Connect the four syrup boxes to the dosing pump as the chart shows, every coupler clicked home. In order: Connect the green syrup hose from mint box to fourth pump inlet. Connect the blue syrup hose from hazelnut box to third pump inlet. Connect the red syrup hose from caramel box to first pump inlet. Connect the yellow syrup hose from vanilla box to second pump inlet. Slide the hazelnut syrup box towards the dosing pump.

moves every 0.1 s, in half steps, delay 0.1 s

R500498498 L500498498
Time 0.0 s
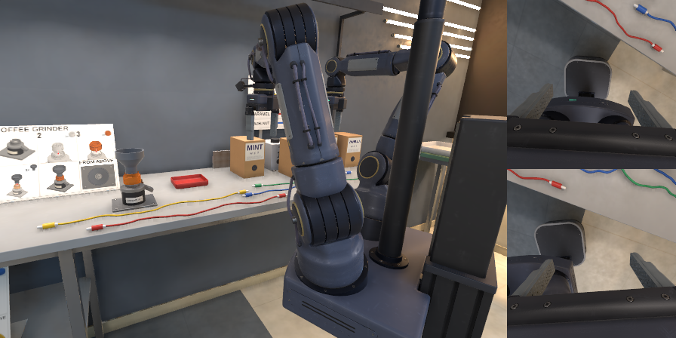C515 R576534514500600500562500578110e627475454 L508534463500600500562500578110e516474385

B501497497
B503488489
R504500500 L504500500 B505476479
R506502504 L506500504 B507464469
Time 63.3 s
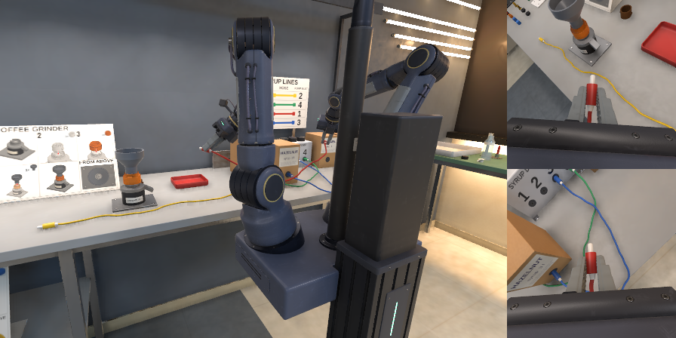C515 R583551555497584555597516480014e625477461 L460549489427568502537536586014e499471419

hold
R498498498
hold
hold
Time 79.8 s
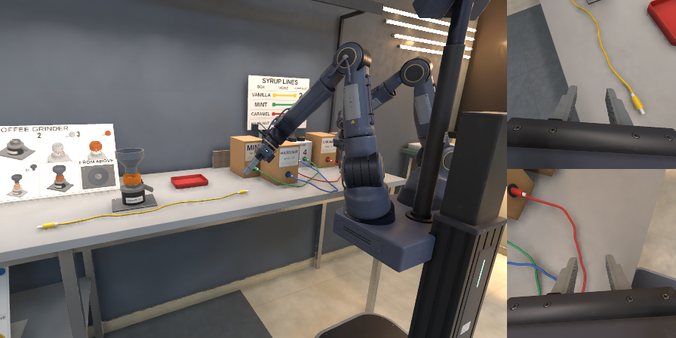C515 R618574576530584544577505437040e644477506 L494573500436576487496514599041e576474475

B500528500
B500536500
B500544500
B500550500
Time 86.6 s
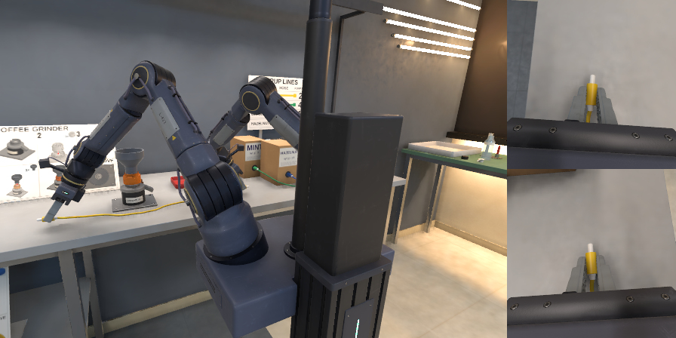C515 R493595525549582529551500414014e505501461 L348594440447582478461500592014e435495440

R541442512500488500500 L565444511500514500500
R559454517500484500500 L581454516500516500500e560452463
R571462521502480500500 L593464520500518500500e564454459
R575464523502478500500 L599468522498520500500e566458455
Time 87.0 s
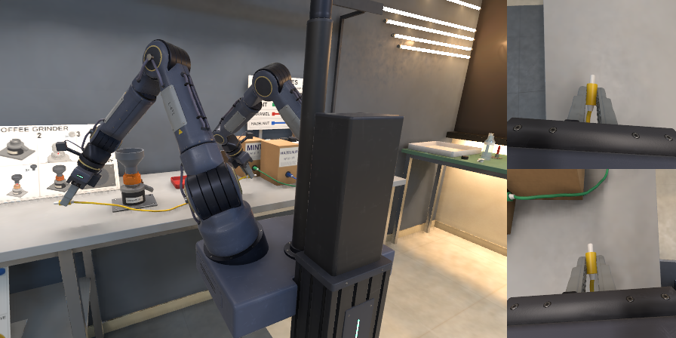C515 R503584529546582534559500419014e514491459 L362583443445582484472500596014e447483431

R575466523500478500500 L599468520498520500500
R577466525500478498500 L601468520500520500500
R577466525500478498500 L601468522500522500500
R577466523500478500500 L599468522500522500500
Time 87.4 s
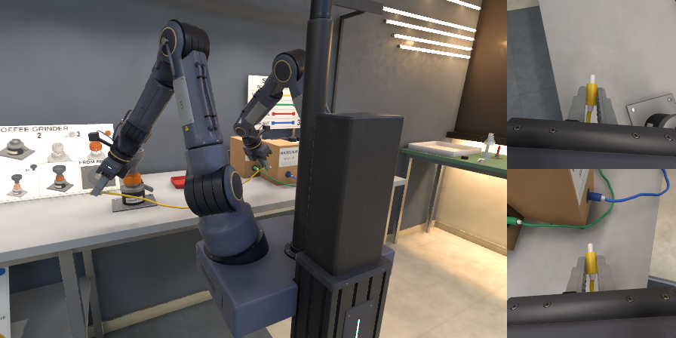C515 R519577534540582541572500430014e528482458 L384576448443582493487500599014e461475419

R577466523500478500500 L601466524500520500500
R577466523500478500500 L599466528500520500500
R575466523502480500500 L592468532498520500500
R575466523502480500500 L588468542498520500500
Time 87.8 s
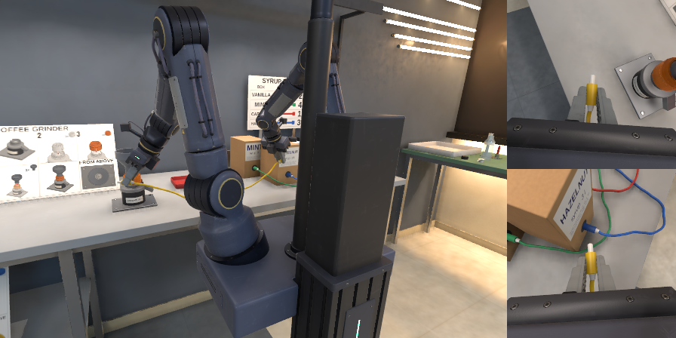C515 R536570539532582547583500444014e546474458 L405570454443582502504500600014e464472399

R577466523500478500500 L588466552500522500500
R575468523500478500500 L587466556500522500500
R575466523500478500500 L585464558500522500500
R575466521500480498500 L585466558500522498500
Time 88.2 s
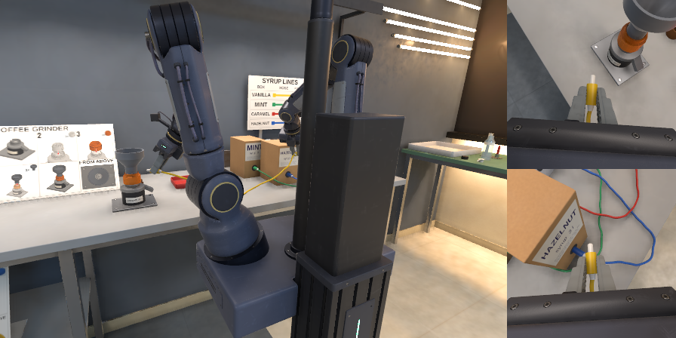C515 R552562545524582552591500458014e570471458 L424563466443582511520500598014e463473393

R575466521500480498500 L585466558500522498500
R575468521502478500500e663556515 L583466558500522500500
R575468521502478500500e650568507 L583468558502522500500
R569468519500482500500e612564497 L576470553502520500500
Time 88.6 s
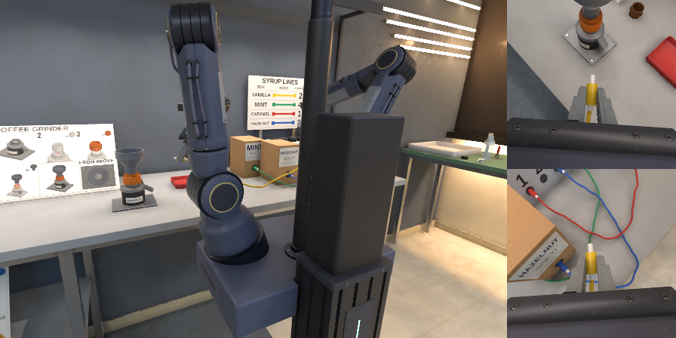C515 R568556550514582555597500474014e603479461 L442555479446582520536501593014e471471397

R561470517500484500500 L568472547500518498500
R543480512500488498500 L547480532500514498500
R526486505500492498500 L529488519500508500500
R510492502 L512494507
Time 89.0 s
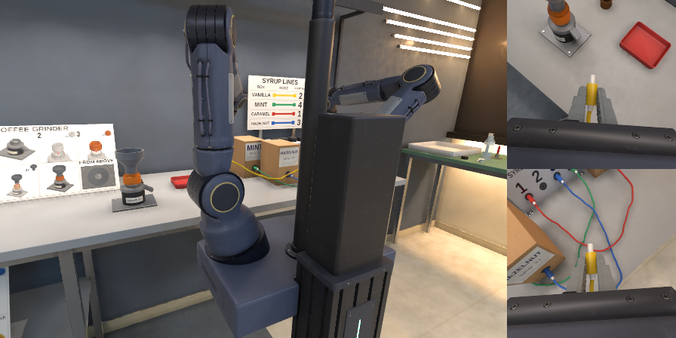C515 R580551553509582556599500485014e622491459 L456550488449582526547500589014e478470401

hold
L498500498
hold
R498498496
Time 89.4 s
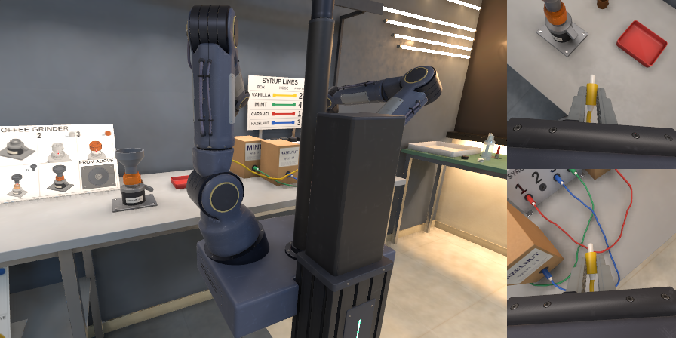C515 R581550554508582556599500486014e623492459 L457550489449582527547501588014e479470402

hold
L498498496
L496500494
hold
hold
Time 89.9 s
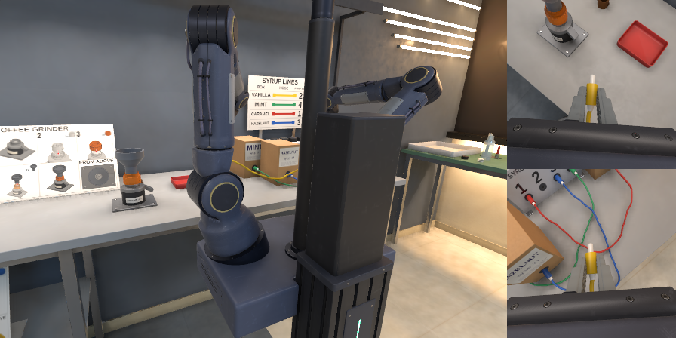C515 R581550553508582556599500486014e623492459 L456550489449582527547501588014e479470401

L498498498
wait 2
B500497500
B500489500
B500480500
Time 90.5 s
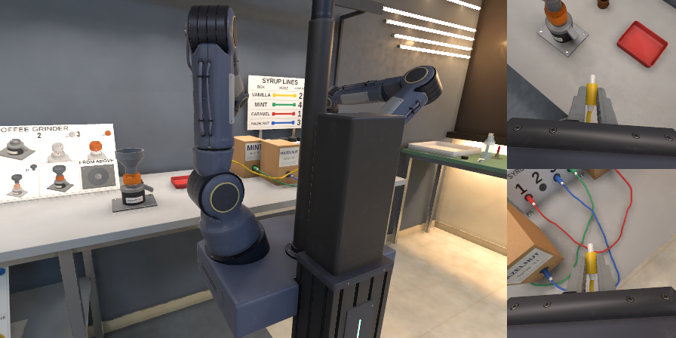C515 R581550554508582557599500486014e624492459 L456550489449582527547500588014e479470402

B500471500
B500462500
B500454500
B500448500
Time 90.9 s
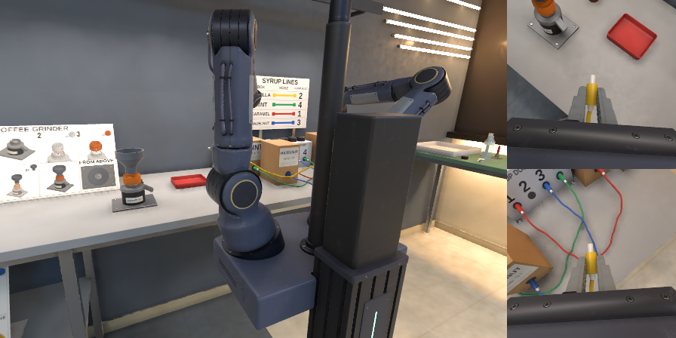C515 R593550560509582557599499486014e634492465 L469550495449582527547500588014e490470407

B500443500
B500438501
B500433501
B500433500
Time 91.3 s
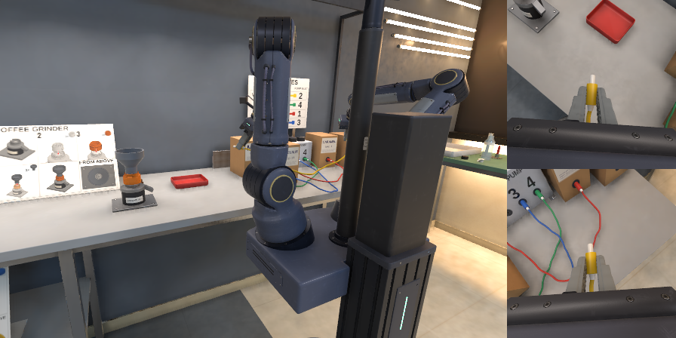C515 R617550572508582557599500486014e656492476 L492550507449582527547500588014e512470418

B500431500
B500431500
B500431500
B500436500
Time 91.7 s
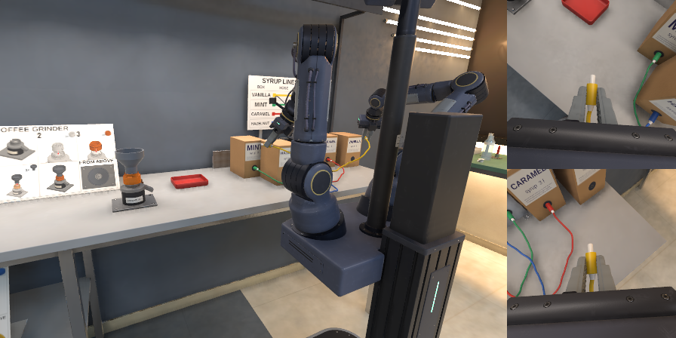C515 R640550584508582557599500486014e683492490 L516550519449582527547500588014e539470432

B500438500
B500444500
B500450500
B500457501
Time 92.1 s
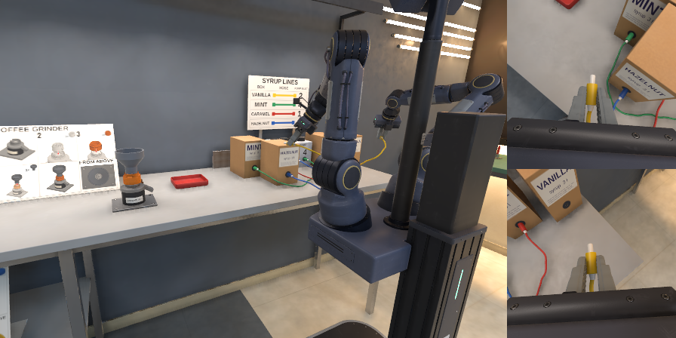C515 R667550598508582556599500486014e707492502 L542550533449582526547501588014e562470444

B500464501
B500473500
B500482500
B500492500
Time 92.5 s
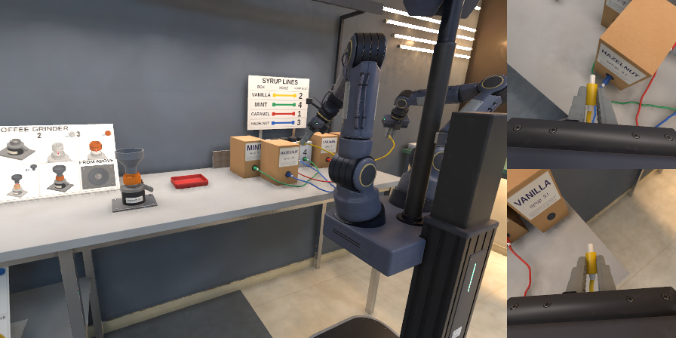C515 R679550605508582556599500486014e721492510 L555550539449582526547501588014e576470452

L496500496502502498500
hold
L500500496500500500500
hold
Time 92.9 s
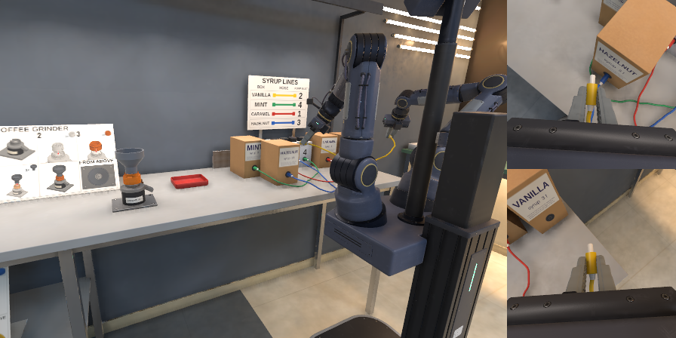C515 R679550605508582557599499486014e723491511 L555550539450582527547500588014e577470452

L502498498
L500498498
hold
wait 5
R496502502500498500500 L500494510500504500500
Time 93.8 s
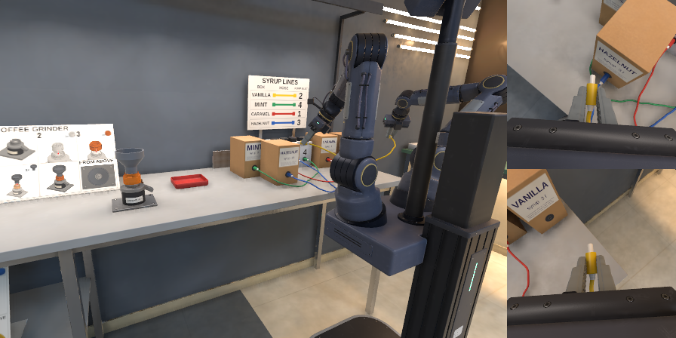C515 R680550605508582557599500486014e723492511 L556550540449582527547500588014e578470452

R492506508500494500500 L501488526500508500500
R487512519500490500500 L504480552500514500500
R483516527500486500500 L505474572500520500500
R480520535502482500500e491500532 L506470588502524500500
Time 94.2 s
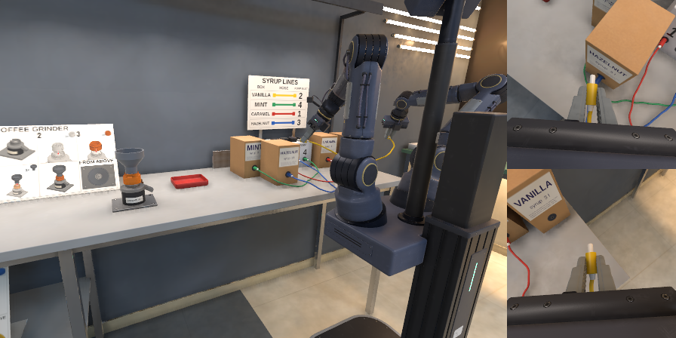C515 R678552607506582557600500490014e721491512 L556548546451582530552500585014e580471456

R478522537502482500500e498510540 L506468594502526500500
R476524537500482500500 L508474598502528500500
R476524537500480500500 L508486598502528500500
R476524537500480502500 L508506596500526500500
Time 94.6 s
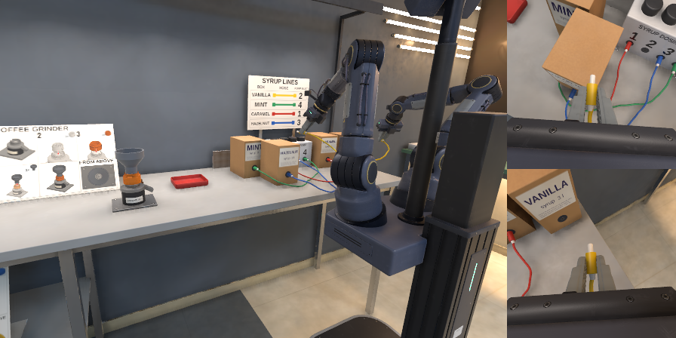C515 R674557616498582557600499504014e720492521 L558542567458582539568500574014e582472469

R478524535500480500500 L508522596500528500500
R478524535502482500500 L508532594502528500500
R476524535502482500500 L506538594502526500500
R476524537500480500500 L504546590502522500500
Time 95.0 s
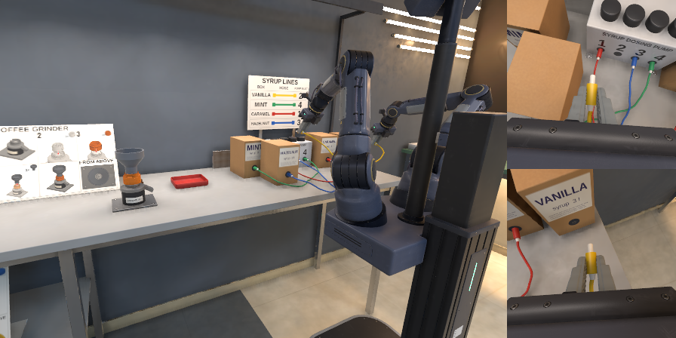C515 R669563625490582556598500519014e723500532 L560546589466582546581501558014e582478486

R478522537500480500500 L502554584502518498500
R476522535502480500500 L499566574502514498500
R476522535502482500500 L493572562
R477522533500484500500 L492572554
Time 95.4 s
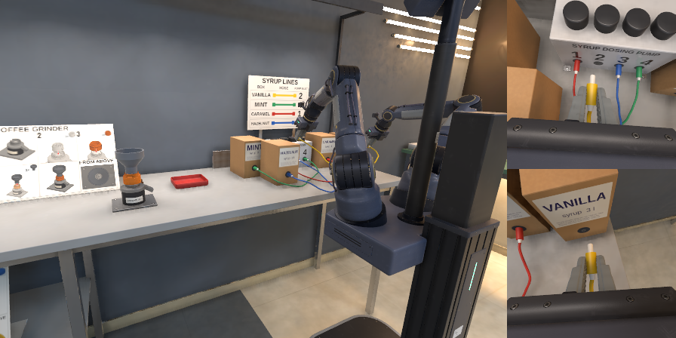C515 R664569633481582554594500533014e725510542 L560558608473582550588500547014e580487503

R481520529500484500500 L492566544
R487514519500488500500 L493550532
R492506510502494500500 L495528518
R494500502 L498512506
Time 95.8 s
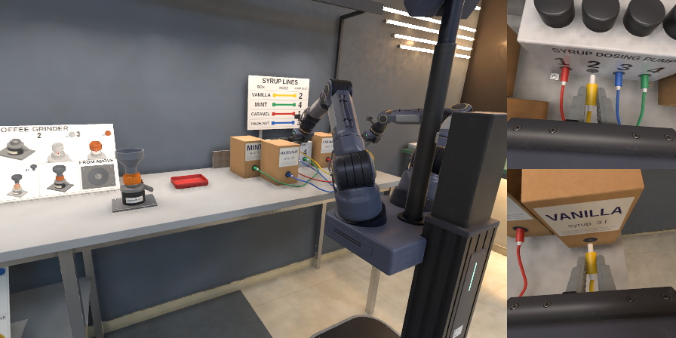C515 R660574640475582551590500544014e724518550 L559572619474582551589500546014e579498514

hold
hold
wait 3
R498496496
hold
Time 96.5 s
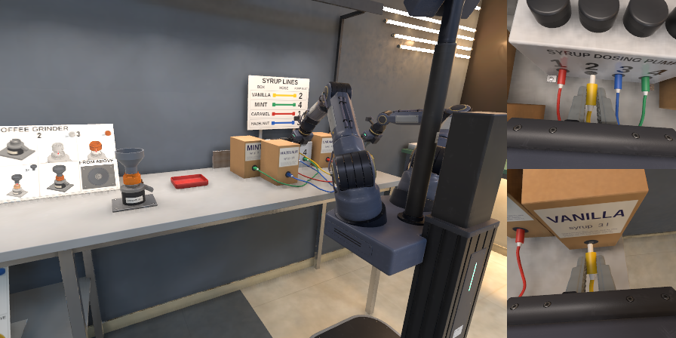C515 R659574641475582552590500545014e724519550 L559574620474582551589500546014e579500516

R498496496500498500500
hold
hold
hold
hold
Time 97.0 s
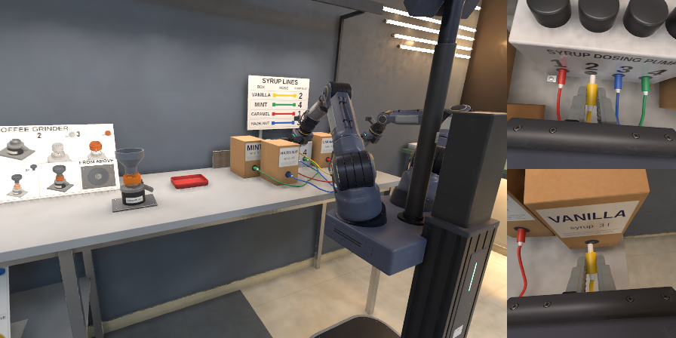C515 R659574641474582551589500545014e724519550 L559574620474582551589500546014e579500516

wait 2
R498512500 L496514500500502500500
R496530504 L496532502
R494552508 L494556506498500500500
R494568508498500500500 L492568508498500498500
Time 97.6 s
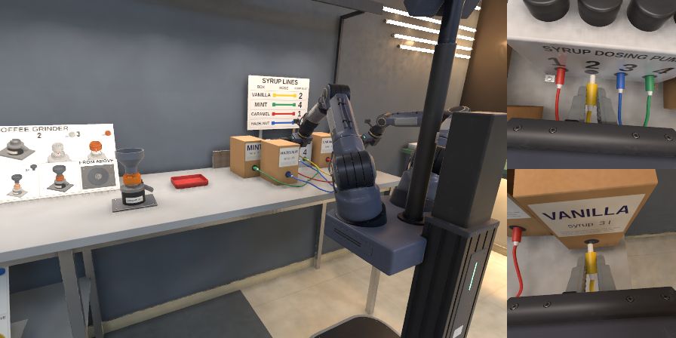C515 R658579642474582551589500545014e724520552 L558579621474582551589500545014e579501517

R492562510 L490562510
R490540510 L492540510
R492518510 L492518510500500500500
R492504510 L492504510
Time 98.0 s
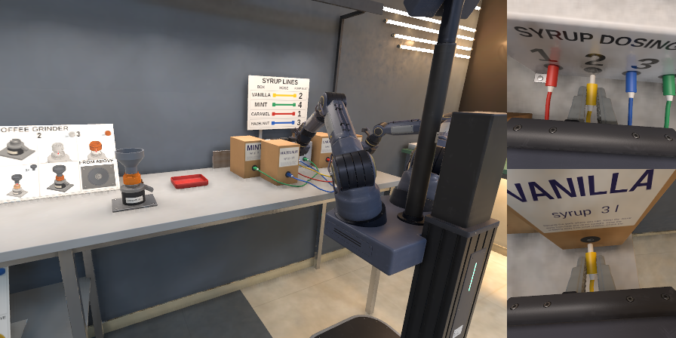C515 R657591645474582551589500545014e723527556 L556591623475583550589500545014e578509522

R493500512 L493498512
R491498512 L491498512
R489498515 L489500515
R487498519 L485500519
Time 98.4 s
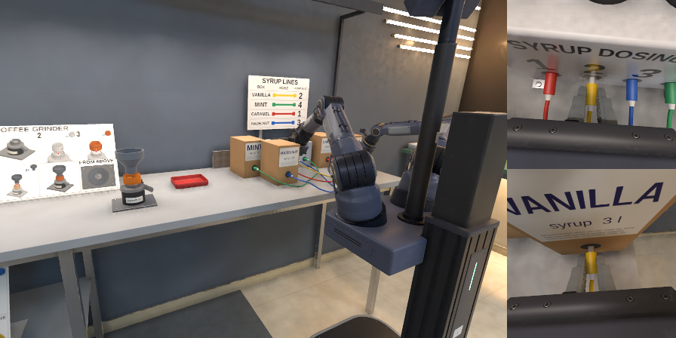C515 R656591647475583550589500545014e721529559 L555591626475583549589500546014e577512525

R487498519 L485500519
R487498519504500502500 L485502519
R487500519 L485504521
R487502521 L485506523
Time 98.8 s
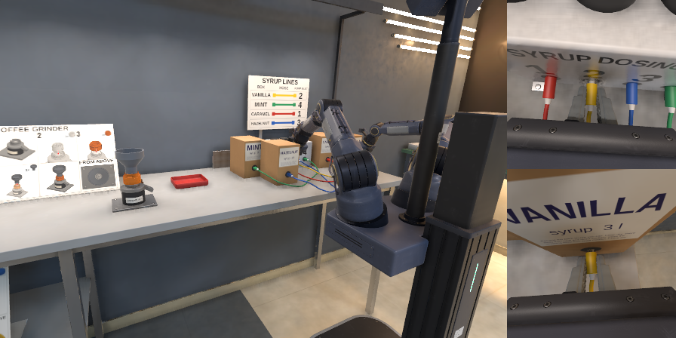C515 R655591648475583549589500545014e719530561 L555591627475584548589500546014e575515526

R485504521 L485508521
L485510523
R485504519
R485506519 L485512521
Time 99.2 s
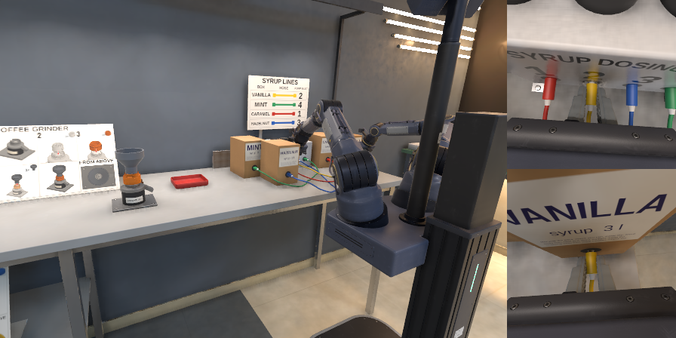C515 R655591649475583550589500545014e718531561 L554592628475584549589500546014e575516527

hold
hold
hold
R492500506 L492504508
R496498502 L496500502
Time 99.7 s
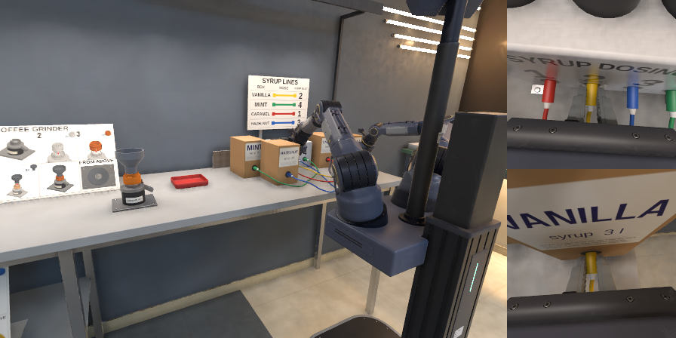C515 R654592650475583551589500545014e718531562 L554592628475584549589500546014e575517527

R498496498 L500498498
R498496496 L500498496
R496496498 L498498498
R496496500 L498498500
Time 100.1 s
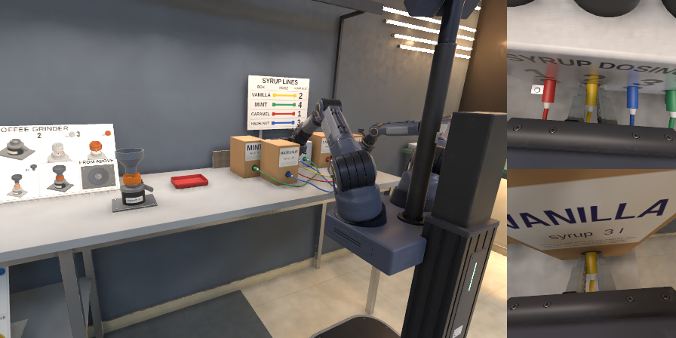C515 R654592650475582551589500545014e719530561 L554592628475583549589500546014e575515526

hold
R496496500 L498498500
hold
hold
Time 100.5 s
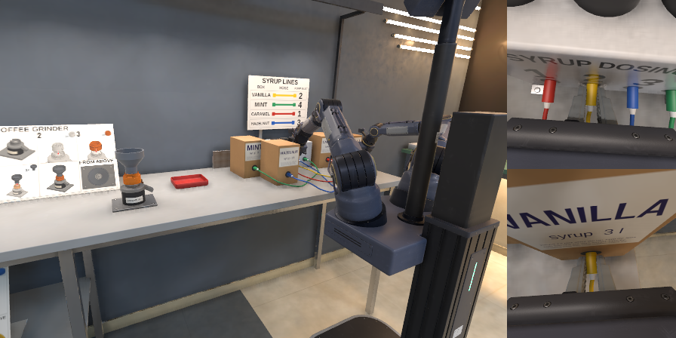C515 R654592650475582551589500545014e719530561 L554592628475583549589500546014e576515526

R496496500500500500518 L498498500500500500518
hold
hold
R498496498
hold
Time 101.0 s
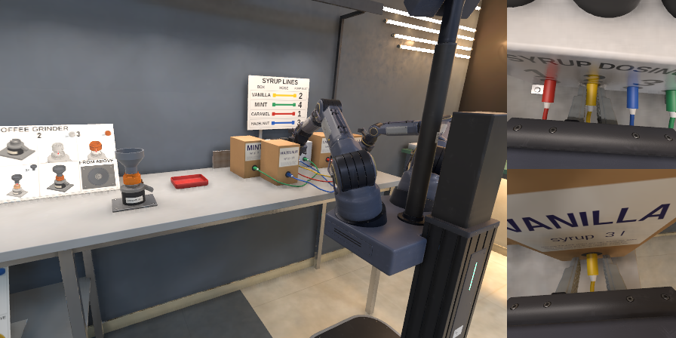C515 R654591650475582551589500545032e719530561 L554592628475583549589500546021e575515526

hold
L502492494
R500494496 L504484490
R502492494 L507474482
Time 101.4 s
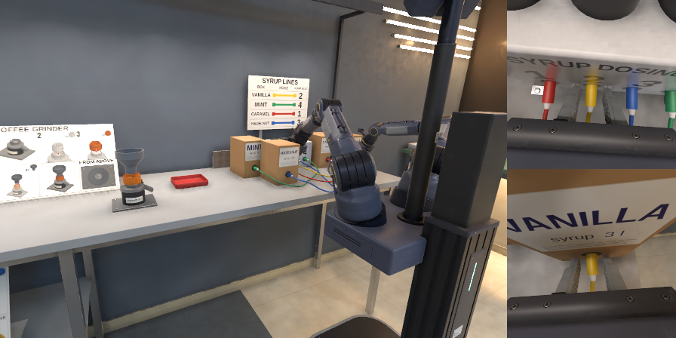C515 R654591650474582551589500545032e719530561 L554591628475583549589500546032e576515526

R504488490502500500500 L511458473498500498500
R503484488 L514442465496498496512
R502482490 L518434457496496496500
R502482490 L524426451498492494522
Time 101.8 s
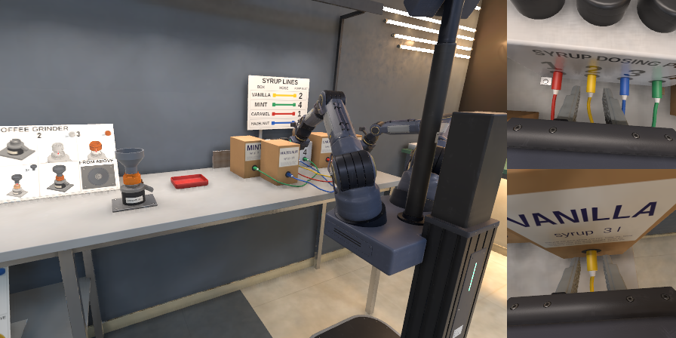C515 R655589649475582551589500545032e720528559 L557581623476585547589499547032e576507521

R503482488 L528424445498488490500
R505482488 L527422441495486488521
R503482488502498502500 L525422439493484486500
R503482488 L517432441493482484500
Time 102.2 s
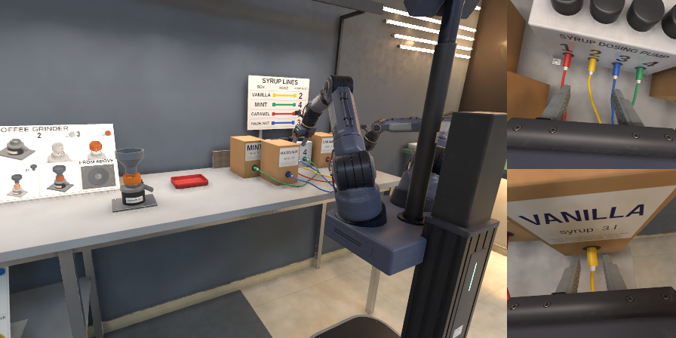C515 R656585647474582551589500545032e721526557 L563564611478587543584494554060e579494510

R504482490 L502446448495480484500
R504482490 L484464453493478482500
R503482488 L466478457493474478500
R503482488 L456486464493472476500
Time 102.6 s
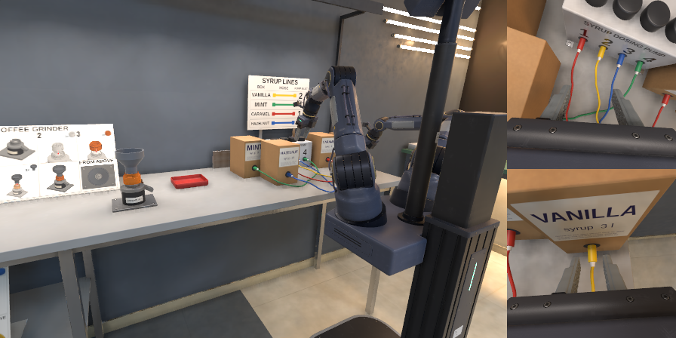C515 R657582645473581552589500546032e723524555 L562554600483592536573487567060e577487502

R505482488 L452490464493472476500
R507484486 L452492464493472478500
R509482484 L452492462493472478500
R509482482502500500503 L452492464493472476500
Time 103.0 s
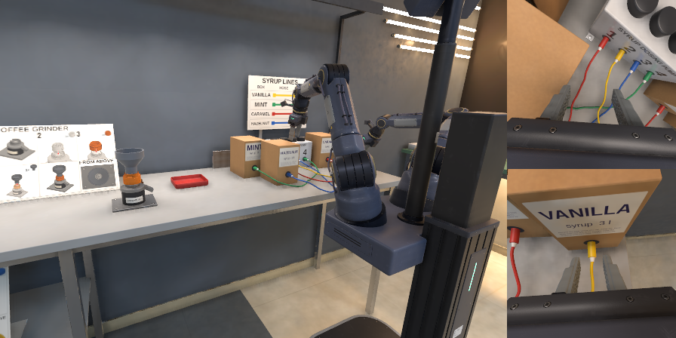C515 R658578642473581552589500546032e724522552 L552552593492595529554479582060e570485499

R511482481 L452492464493472476500
R511482481500500500500 L452492464493472478500
R513482481 L454490466493474478500
R513482481 L452490464493474478500
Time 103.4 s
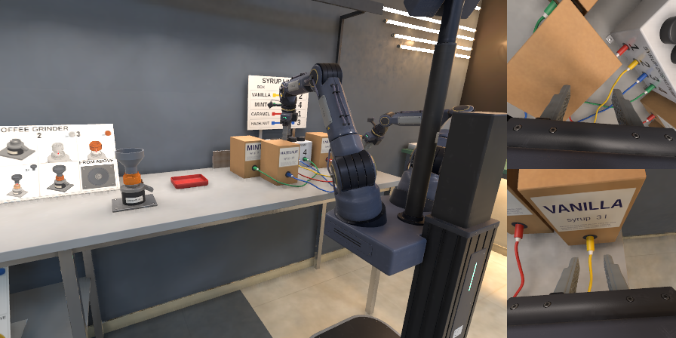C515 R661575639473581552589500546035e726519548 L542551585504597523531477592060e562485497

R511482481 L454490466493472478500
R511482481 L454490466493472476500
R511482481 L454492466493474478500
R513484481498500500503 L452490466493474478500
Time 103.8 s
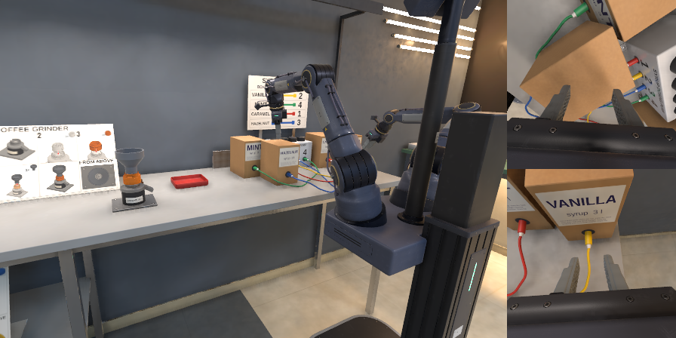C515 R664571635473581552589500546035e728516544 L532549578516597520507478597060e555486495

R513482481 L454490466493472478500
R513482481 L454490466493472478500
R511482481 L457492468493474478500
R511484481 L459504470493474478500
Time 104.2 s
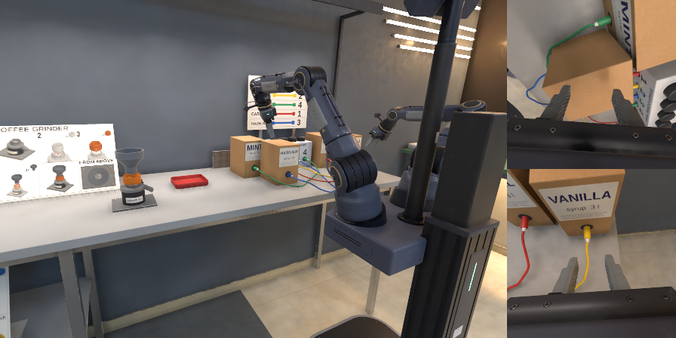C515 R667568632473581552589500546038e730514540 L522547572528594520484485597060e548488494

R511484481 L467524477495476480500
R513482483 L479548483495480484500
R513482483 L490574490495484486500
R511484481 L498590496497486488500
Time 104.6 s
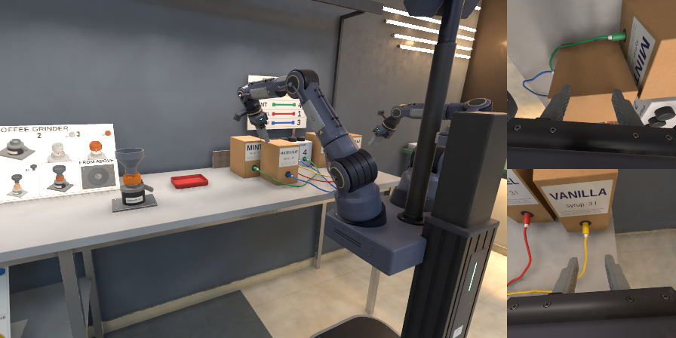C515 R669564628473581552589500546038e731512535 L516554568537590521466492594060e542491493

R513482481 L500600498498486490500
R513482481 L500598496498488490500
R511484483498500498500 L500590496498490492500e487530525
R507488488 L500572498498490494500e491526522
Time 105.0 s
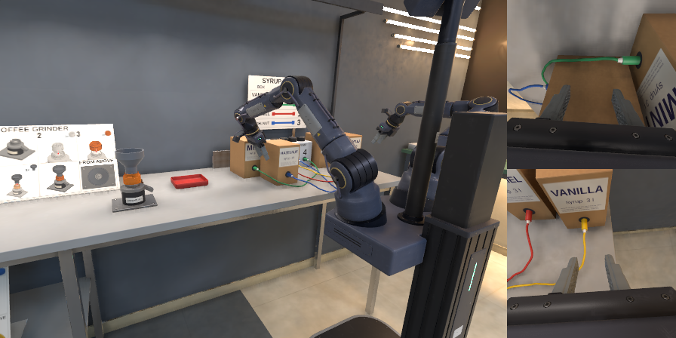C515 R672561625474582551589500546038e732510530 L516576567543588523457498590060e538496496

R506492490500500500500 L502548500500494496500
R504494492 L502526498500496496500
hold
hold
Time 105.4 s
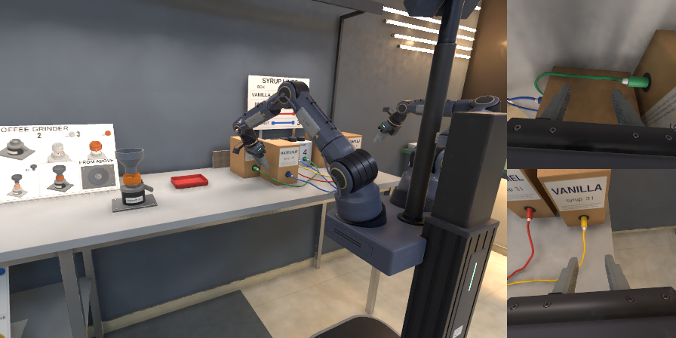C515 R673560623474582551589500546038e733510528 L516585568544586524453500588060e536500500

L500498498
hold
hold
hold
L502498498
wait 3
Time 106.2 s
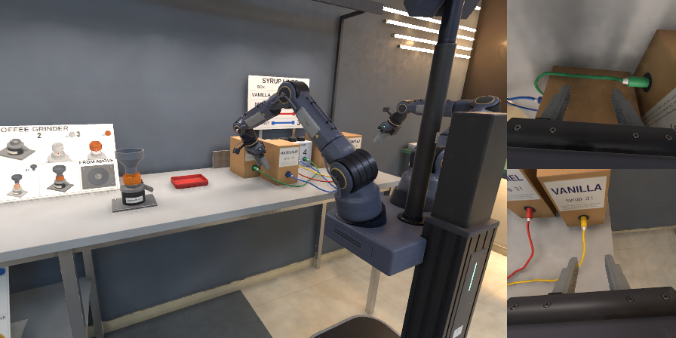C515 R673560623474582551589500546038e733510528 L516585568544586524453500588060e536500500

L504504502
L510510504
L516518505
L518522507
L518520507
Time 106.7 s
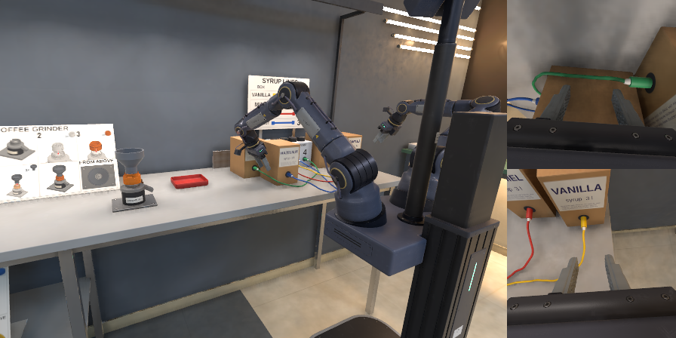C515 R673560623474582551589500546038e733510528 L518587569544586524453500588060e536501501

L518512509
L529506513
L543500520
L553496528
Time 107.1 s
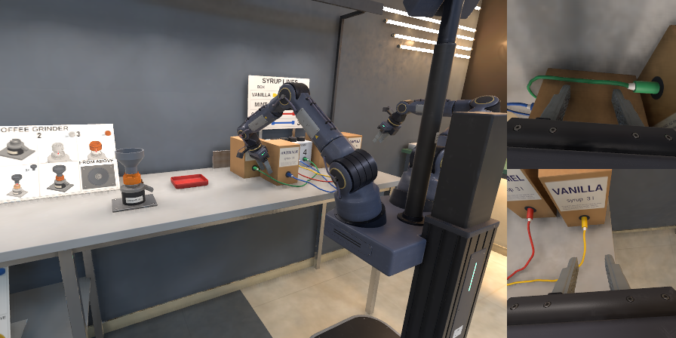C515 R673560623474582551589500546038e733510528 L520591570543587523452500588060e537501502

L555496528
L551498524
L549498524
L549498524
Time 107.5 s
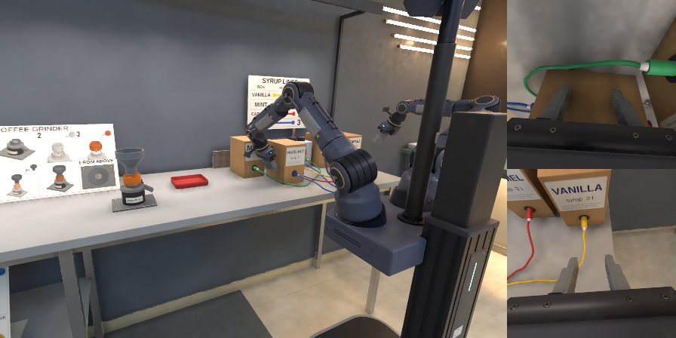C515 R673560623474582551589500546038e733510528 L529591575543587523452500588060e541500504

L553498524502502498500
L555496526
L555496526
L549496524
